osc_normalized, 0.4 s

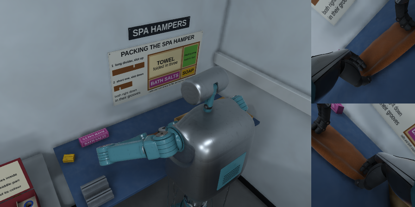R 398 -37 26, -1 0 -100, 99 -11 -1, 30, tips 16 24 124, 21 69 125, 4 69 126. L 418 153 26, -1 0 -100, -99 10 1, 30, tips 15 -24 124, 21 -69 125, 4 -69 125. Base. Camera -478 696 1200, 64 -48 -60, -59 -81 2

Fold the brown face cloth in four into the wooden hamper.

[-0.001, 0.001, 0.037, 0.000, 0.000, 0.000, 0.37, 0.000, 0.000, 0.000, 0.000, 0.000, 0.000, 0.000, 0.000, 0.000, 0.000, 0.000, 0.034, 0.000, 0.000, 0.000, 0.37, 0.000, 0.000, 0.000, 0.000, 0.000, 0.000, 0.000, 0.000, 0.000, 0.000, 0.000, 0.000]
